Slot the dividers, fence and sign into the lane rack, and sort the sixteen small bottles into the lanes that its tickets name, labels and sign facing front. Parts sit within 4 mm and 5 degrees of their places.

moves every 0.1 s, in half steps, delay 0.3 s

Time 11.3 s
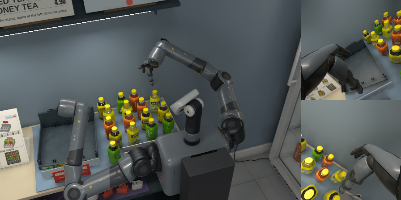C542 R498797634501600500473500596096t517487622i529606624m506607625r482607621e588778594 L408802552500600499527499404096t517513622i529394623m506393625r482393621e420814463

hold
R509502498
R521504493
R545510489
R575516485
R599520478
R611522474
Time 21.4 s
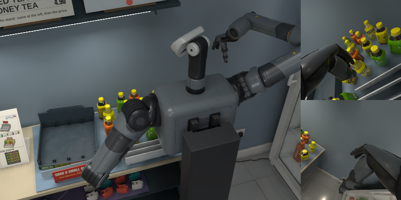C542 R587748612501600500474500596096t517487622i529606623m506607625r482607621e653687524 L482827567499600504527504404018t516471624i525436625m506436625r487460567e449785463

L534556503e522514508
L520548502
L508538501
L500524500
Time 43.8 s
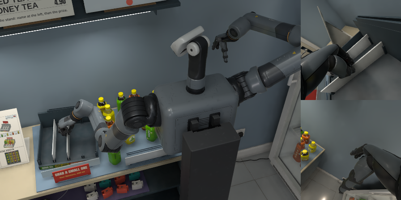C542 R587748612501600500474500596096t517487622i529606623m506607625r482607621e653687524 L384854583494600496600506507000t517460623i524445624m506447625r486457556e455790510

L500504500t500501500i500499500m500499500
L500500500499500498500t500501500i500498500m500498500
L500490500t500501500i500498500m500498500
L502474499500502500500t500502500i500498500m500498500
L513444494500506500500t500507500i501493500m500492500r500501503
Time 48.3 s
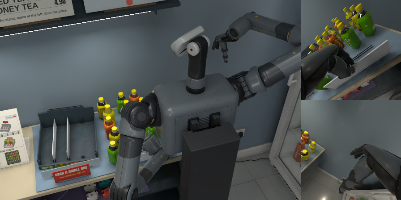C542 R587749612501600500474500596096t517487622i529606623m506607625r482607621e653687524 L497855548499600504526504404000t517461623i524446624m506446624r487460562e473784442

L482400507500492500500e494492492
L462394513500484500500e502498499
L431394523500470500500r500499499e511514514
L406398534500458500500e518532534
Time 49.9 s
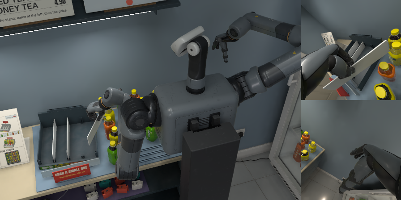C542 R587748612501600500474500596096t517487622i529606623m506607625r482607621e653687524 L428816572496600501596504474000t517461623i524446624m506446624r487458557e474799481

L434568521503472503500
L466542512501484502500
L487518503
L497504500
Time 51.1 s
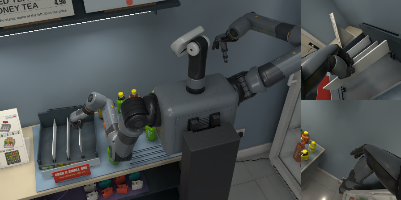C542 R587748612501600500474500596096t517487622i529606623m506607625r482607621e653687524 L403840581495600499599506511000t517461623i524446624m506446624r487458557e467796502

hold
hold
hold
hold
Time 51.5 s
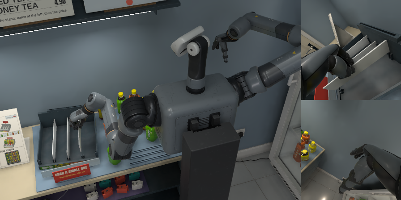C542 R587748612501600500474500596096t517487622i529606623m506607625r482607621e653687524 L402841583494600499599506510000t517461623i524446624m506446624r487458557e466796504

L501502502499500498500
L503504500
L503506500497500500500t504476490r500499499
L502508499
L503506500
L506502501
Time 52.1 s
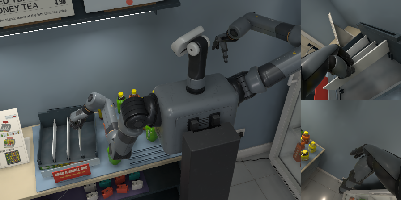C542 R587748612501600500474500596096t517487622i529606623m506607625r482607621e653687524 L402842583495600498599505510000t517461623i524446624m506446624r487458557e466795504

L506500501
L506500501
L508500501
hold
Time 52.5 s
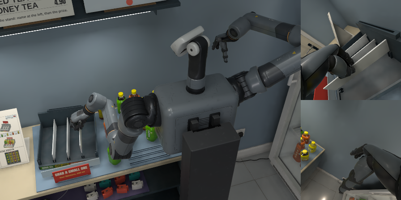C542 R587748612501600500474500596096t517487622i529606623m506607625r482607621e653687524 L403843583495600497599506510000t517461623i524446624m506446624r486457556e466796505

L500502500
L494506499
L493508498
L493510498
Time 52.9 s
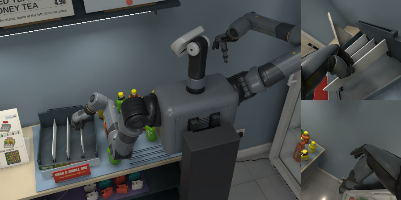C542 R587748612501600500474500596096t517487622i529606623m506607625r482607621e653687524 L404843583495600497599506510000t517461623i524446624m506447624r486457556e467796505

L496510498
L497510500
L497510500
L497510500
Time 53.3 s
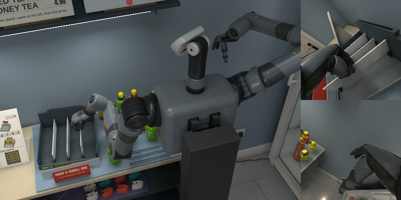C542 R587748612501600500474500596096t517487622i529606623m506607625r482607621e653687524 L403845583495600497599506510000t517461623i524446624m506447624r486457556e466796505

L500510500
L500510500
L500510500
L503506500
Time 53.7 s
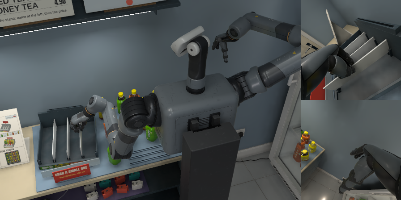C542 R587748612501600500474500596096t517487622i529606623m506607625r482607621e653687524 L403847583495600497599506510000t517461623i524446624m506446624r486457556e466795505

L506502501
L506502501
L506502501
L503504500
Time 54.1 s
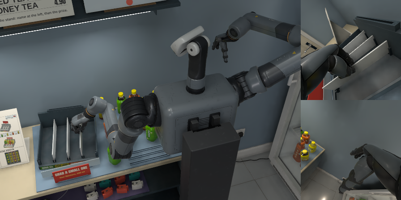C542 R587748612501600500474500596096t517487622i529606623m506607625r482607621e653687524 L403849583495600497599506510000t517461623i524446624m506446624r486457556e466795505

L499508498
L497510500
L498510501
L498508501
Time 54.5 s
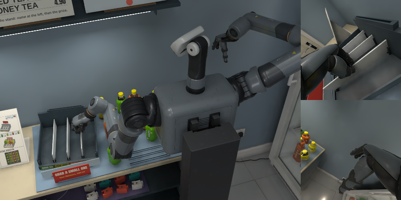C542 R587748612501600500474500596096t517487622i529606623m506607625r482607621e653687524 L403850583495600497599506510000t517461623i524446624m506446624r486457556e467796505

L500510500
L500510500
L500508500
L500504500
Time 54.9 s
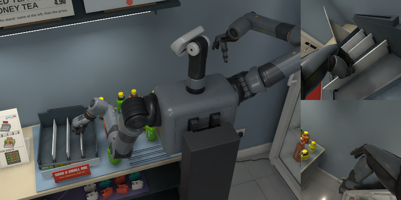C542 R587749612501600500474500596096t517487622i529606623m506607625r482607621e653687524 L403852583495600497599506510000t517461623i524446624m506446624r486457556e467795506

Lt503476489
hold
hold
L500504500t502485494i499509496m500507496
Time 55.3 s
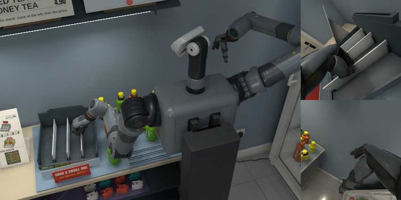C542 R587748612501600500474500596096t517487622i529606623m506607625r482607621e653687524 L403854583495600497599506510000t517461623i524446624m506446624r486457556e467795506

L500506500t500497499i500502499m500501499
L500504500t500501500i500499500m500499500
L500502500t500501500i500499500m500499500
L500496500t500502500i500498500m500498500
L500488500500500497500t500502500i500498500m500498500
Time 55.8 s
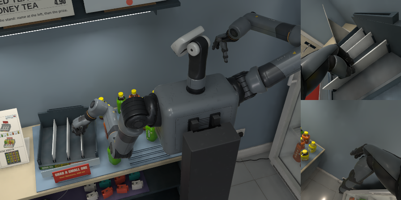C542 R587748612501600500474500596096t517487622i529606623m506607625r482607621e653687524 L403854583494600497599506510000t517462623i524445624m506446624r486457556e467795506

L499474498t500507500i501492500m500492500r500501503
L501464494500504497500i501493500r500502506
L502466483502514496500r500503507e492506465
L500474469501526494500r500501506
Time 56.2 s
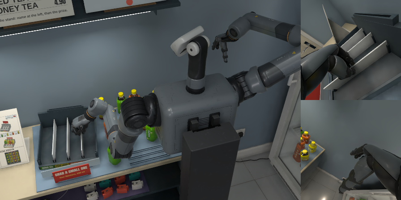C542 R587749612501600500474500596096t517487622i529606623m506607625r482607621e653687524 L403852583496600497599504510005t517464623i524442625m506443624r486457556e467795506

L502484449501542494500r500500504
L502494433501554494500r500500503
L503500419498564494500
L505500415498572494500e477474366
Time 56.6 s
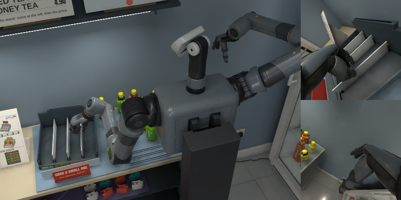C542 R587749612501600500474500596096t517487622i529606623m506607625r482607621e653687524 L404846579498600498600501496017t516470623i525436625m506436624r487460564e466797499

L507500414498574494500e466456365
L507500414498574494500
L505508415498574494500
L506516420498570494500
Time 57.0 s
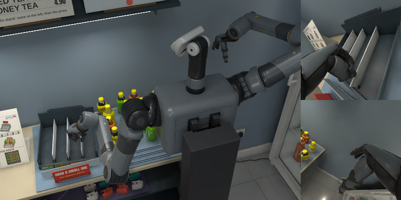C542 R587748612501600500473500596096t517487622i529606623m506607625r482607621e653687524 L405845562502600497586497449018t516470623i525436625m506436624r487460567e463795473

L505526428496560495500
L503530441497550497500
L501526460499534498500
L499518477499518498500
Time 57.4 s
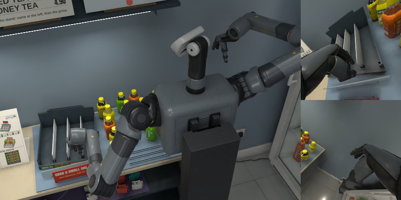C542 R587748612501600500473500596096t517487622i529606623m506607625r482607621e653687524 L407848542502600493544493410018t516470623i525436625m506436624r487460567e451776445

L500510490499508498500
hold
hold
hold
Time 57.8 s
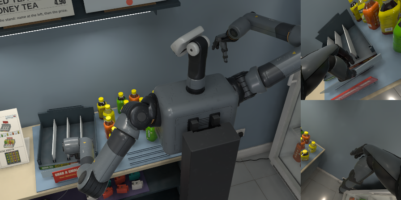C542 R587748612501600500474500596096t517487622i529606623m506607625r482607621e653687524 L407852536502600492527492404018t516470623i525436625m506436624r487460567e446768442

L500520500t500496500i500505500m500504500
L502540499
L502536499502500499500i500505500m500504500
L500522500t500497500i500505500m500504500
L500510500t500497500i500505500m500504500
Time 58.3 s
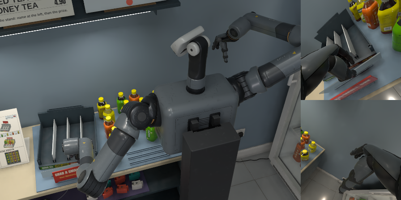C542 R587748612501600500474500596096t517487622i529606623m506607625r482607621e653687524 L407853536502600492527492404016t517469623i525437625m506437624r487460567e446769443

Lt500497501i499505500m500504501
L500502500t500497501i500505500m500504501
Li500503500m500505500
L500500500t501493497i500503498m500502498
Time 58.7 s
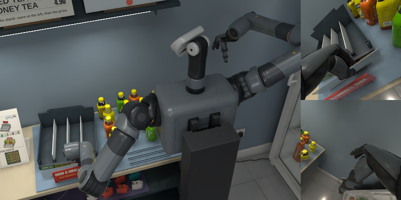C542 R587748612501600500474500596096t517487622i529606623m506607625r482607621e653687524 L407859536503600493527492404004t517464623i524444625m506443624r487460567e447771444

Lt502482493i499508496m500506496r500500497
L500496500t504473488i499513494m500510494
L500490500t504474488i499515494m500512494r500500497
L502480499501500502500t504474488m500512493r500500497
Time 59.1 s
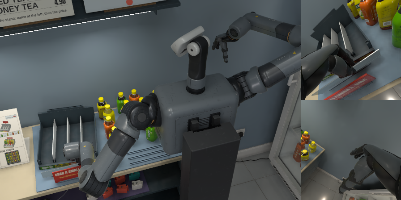C542 R587748612501600500474500596096t517487622i529606623m506607625r482607621e653687524 L407859536502600493527492404001t516464624i524446625m506446625r487460567e447771444

L502466499501500504500r500500497
L500440500504500507500r500500497
L499416506505502509500i499515493r500500497
L493410516506508511500
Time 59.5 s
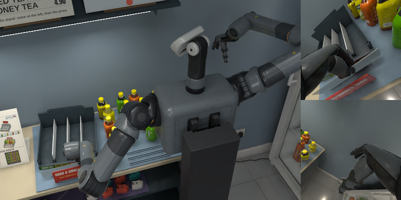C542 R587748612501600500474500596096t517487622i529606623m506607625r482607621e653687524 L407857536502600493527493404000t516461623i524447625m506446624r487460563e447771444

L486420527507514512500r500499498
L482448535507518512500
L482480535508518509500
L488506526505512506500r500499499
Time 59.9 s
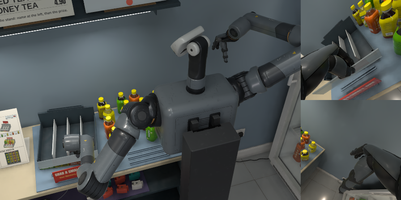C542 R587748612501600500474500596096t517487622i529606623m506607625r482607621e653687524 L406841538496600497525498403000t516461623i524447625m506446624r487460559e447765439

L493518514504508505500
L498514504
hold
hold
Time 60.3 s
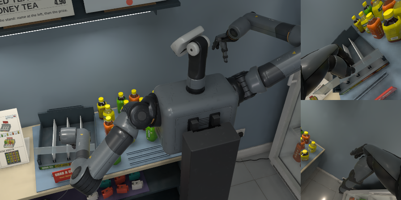C542 R587749612501600500474500596096t517487622i529606623m506607625r482607621e653687524 L403835545488599503514504401000t516461623i524447625m506446624r487458558e441762441

hold
L498508507499496498500
L496518511497494497500
L498518510499496496500
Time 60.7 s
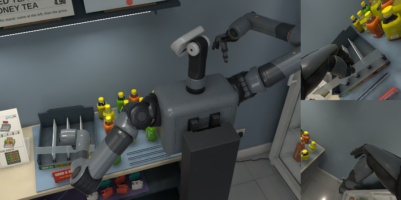C542 R587748612501600500474500596096t517487622i529606623m506607625r482607621e653687524 L402837545488599504512505401000t516461623i524447625m506446624r487458557e441763442

L501512507500498497500
L501504504500498500500
hold
hold
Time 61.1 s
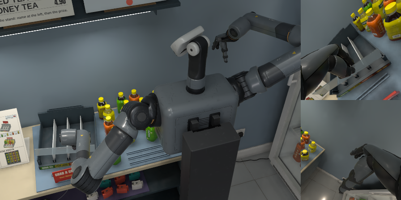C542 R587748612501600500474500596096t517487622i529606623m506607625r482607621e653687524 L402840547490599502515504401000t516461623i524447625m506446624r487458557e441765444

hold
hold
L499504498
L500506497
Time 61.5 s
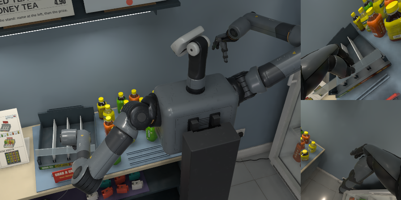C542 R587748612501600500474500596096t517487622i529606623m506607625r482607621e653687524 L402841547490599502516504401000t516461623i524447625m506446624r487458557e441766445

L502508499
L500510500500502500500
L501510502
L499506506500500500500
L498502507
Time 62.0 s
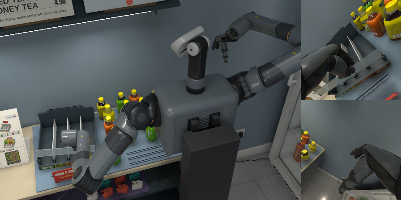C542 R587748612501600500474500596096t517487622i529606623m506607625r482607621e653687524 L402842547490599502516504401000t516461623i524447625m506446624r487458557e442767445

L499500508
L499502506
L501504502
L502508496
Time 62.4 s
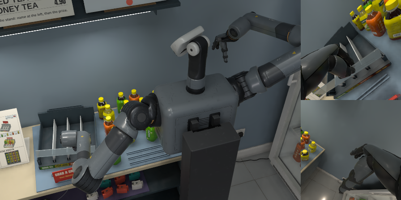C542 R587748612501600500474500596096t517487622i529606623m506607625r482607621e653687524 L402844548490599503515504401000t516461623i524447625m506446624r487458557e441767446

L503508495502500499500
L506504495
L505502496500500497500
L500504497501500494500i499516492m500511494r500499499
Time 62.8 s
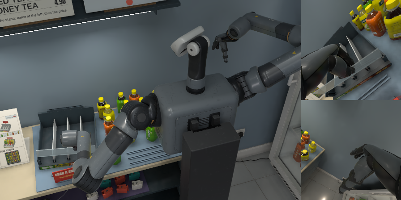C542 R587748612501600500474500596096t517487622i529606623m506607625r482607621e653687524 L402845549490599502515504401000t516461623i524447625m506446624r487458557e441768447

L497508497501500492500
L497508500
L498506501500500497500
L500500503
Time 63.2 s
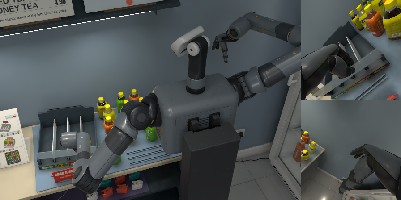C542 R587748612501600500474500596096t517487622i529606623m506607625r482607621e653687524 L403846548493600503515504401000t516461623i524446625m506446624r486458557e441767446

L501498504
L499500506
L498504501500500497500
L499506498
